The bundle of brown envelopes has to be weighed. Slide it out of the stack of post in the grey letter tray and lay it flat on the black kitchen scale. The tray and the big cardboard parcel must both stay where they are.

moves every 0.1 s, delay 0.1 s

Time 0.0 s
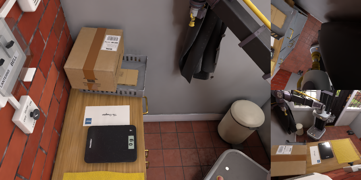C553 R561636448500600500569500572040e577598430

hold
R497504497
R491511493
R483520487
R477527483
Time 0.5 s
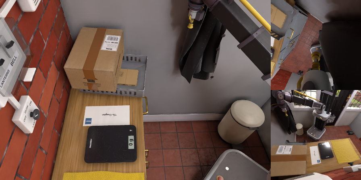C553 R559639446500600500569500572040e575599429

R472535479500501500500
R469540478
R468544479
R468545481
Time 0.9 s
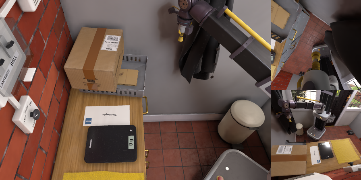C553 R548653438500600500570500571040e567610423

R467547484500501500500
R466546487
R464546490
R461544492
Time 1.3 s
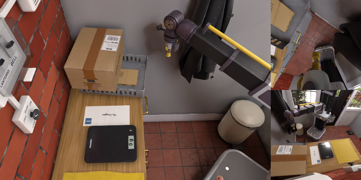C553 R535671432501600500571499571040e556626417

R456538495
R451532498
R446524500
R444515502500499501500
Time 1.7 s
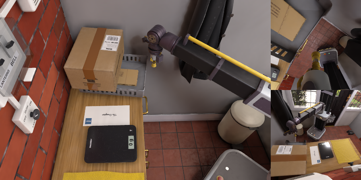C553 R520684430501600500571499571040e540639416

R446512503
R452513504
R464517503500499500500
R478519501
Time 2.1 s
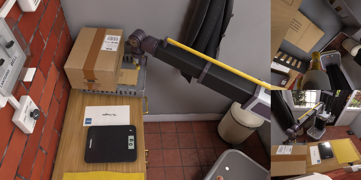C553 R498691431500600500570500571040e520644418

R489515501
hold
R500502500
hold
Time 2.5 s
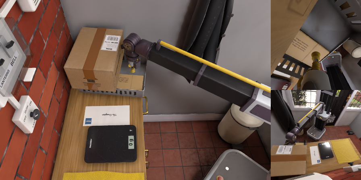C553 R493696432500600500569500572040e514649418

hold
R502503495
R505507489
R508512482
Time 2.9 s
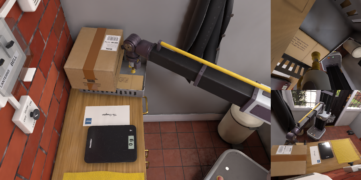C553 R494697430500600500569500572040e515650418

R509514479
R508516479
R507516483500500500460
R505516489
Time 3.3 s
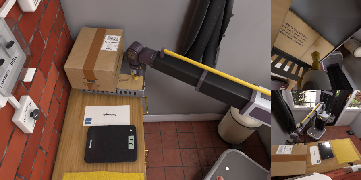C553 R497702423500600500569500572040e518654411

R503514495
R501511498
R500508500
hold
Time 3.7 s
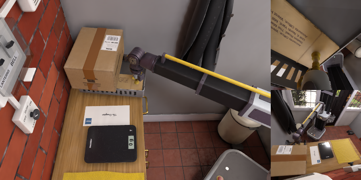C553 R498707421500600500570500572000e520659408

hold
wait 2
R500502500
R500499500
R500494500
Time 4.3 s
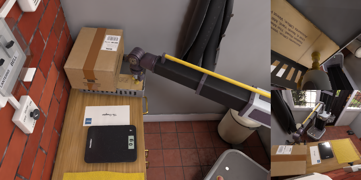C553 R498707421500600500570500572000e520659408

R500489500
R500486500
R500488500
R500493500
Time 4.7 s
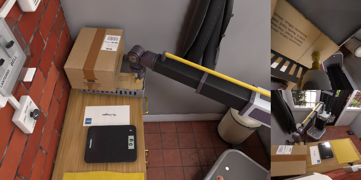C553 R498703421500600500570500572000e520656408

R500497500
hold
hold
R503500508
R507500514
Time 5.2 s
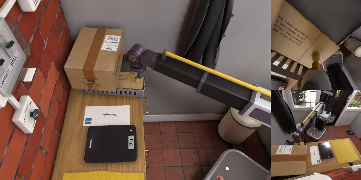C553 R498702421500600500570500572000e520655408

R518500514
R529499507
R543498501500499501500
R552497499500498500500
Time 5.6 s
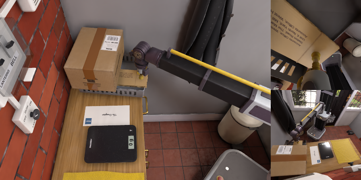C553 R506702425500600500569500572000e525655412

R557494501500496500500
R554489504500494500500
R545481507500491500500
R532474507500488500500
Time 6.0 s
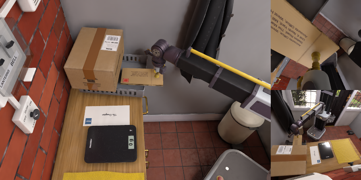C553 R527699426500600500565500576000e545653411

R518470503500484500500
R507469497500482500500
R499473489500480500500
R493479482500479500500
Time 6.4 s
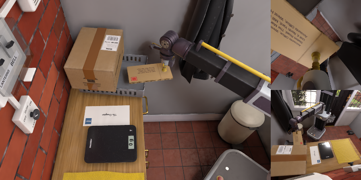C553 R534688426500600500547500588000e554644412

R489486475500479500500
R485491471500479500500
R482494468500479500500
R478497466500480500500
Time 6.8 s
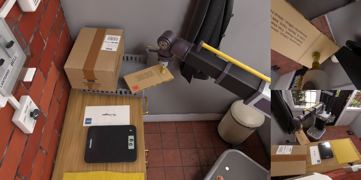C553 R529683417500600500520500598000e551638404

R474499464500480500500
R470500463500479501500
R467501463499479501500
R463502462499479500500
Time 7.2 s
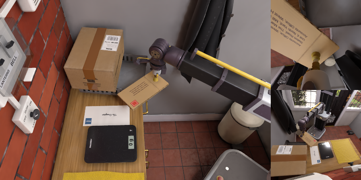C553 R519682402500600501492499600000e542638392

R460503461500479500500
R457504460500479500500
R456504460500480501500
R455505461499480500500
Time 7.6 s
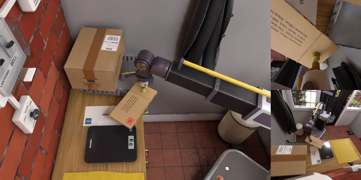C553 R503684387500600501464500593000e528639379

R454505461499480500500
R454506462499480500500
R453507462500481501500
R454509463500481501500
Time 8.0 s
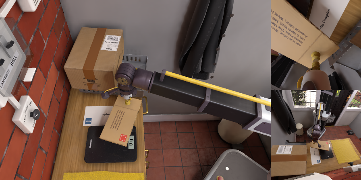C553 R485686372500600500440500580000e511640366

R456512465500482500500
R461515468499484500500
R470522475499488500500
R480528484499492501500
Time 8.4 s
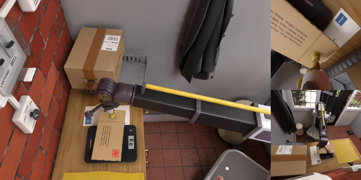C553 R469691358500600500423500564000e495644354

R490529492500496500500
R496524497500498500500
R500518499
R500512500
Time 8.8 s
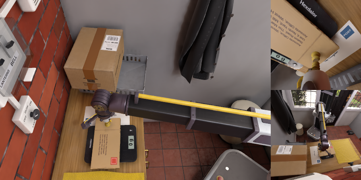C553 R465702355500600500420500560000e489653351

R500506500
hold
hold
R500502501500500500530
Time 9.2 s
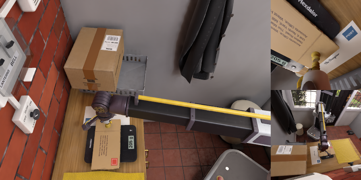C553 R465704355500600500420500560000e490656351

hold
hold
hold
R500500500
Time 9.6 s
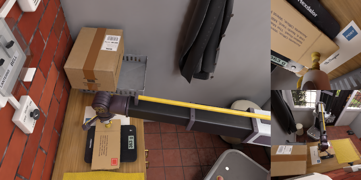C553 R465704355500600500420500560040e490656351

hold
hold
R500499500
R500495500
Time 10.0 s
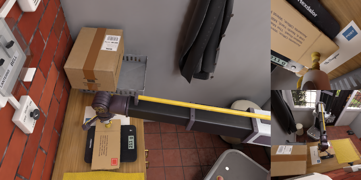C553 R465704355500600500420500560040e490656351

R500488500
R501479500
R503468500
R509459500
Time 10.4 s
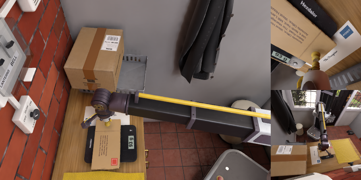C553 R465698355500600500420500560040e490653351

R518453500
R525453500
R529458501
R527466501
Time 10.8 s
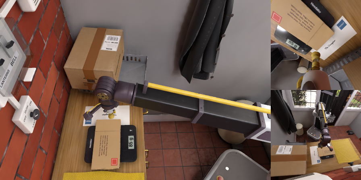C553 R472681355500600500420500560040e495638351

R522475501
R514484500
hold
hold
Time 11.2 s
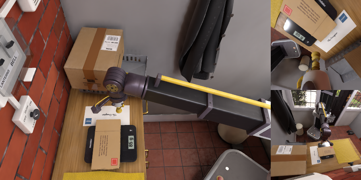C553 R480672355500600500420500560040e504628351

hold
R500500500
hold
hold
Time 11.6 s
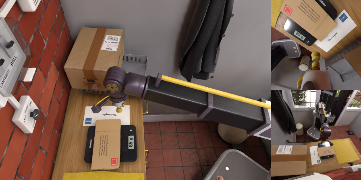C553 R480671355500600500420500560040e504628351

hold
hold
hold
hold
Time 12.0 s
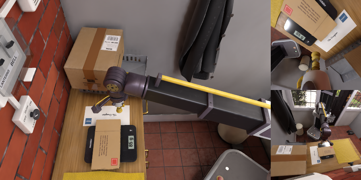C553 R480671355500600500420500560040e504628351

hold
